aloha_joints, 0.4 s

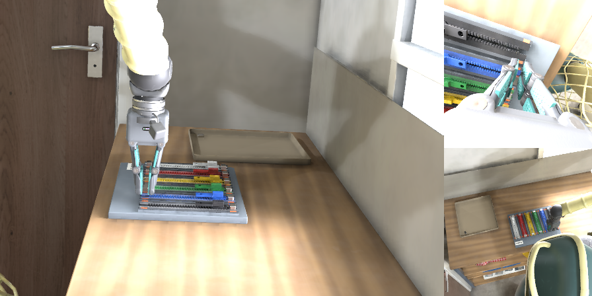R joints 55 93 79 132 57 57 -8, 353 -467 55, 0 0 -100, -84 54 0, 11. Torso joints 831. Base. Camera -390 -1676 509, 59 77 -26, 80 -59 6
[0.961, 1.618, 1.383, 2.303, 0.989, 0.987, -0.134, 0.10, 0.831, 0.000, 0.000, 0.000]

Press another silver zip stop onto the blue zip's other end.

[0.958, 1.608, 1.374, 2.292, 0.979, 0.977, -0.128, 0.00, 0.831, 0.000, 0.000, 0.000]
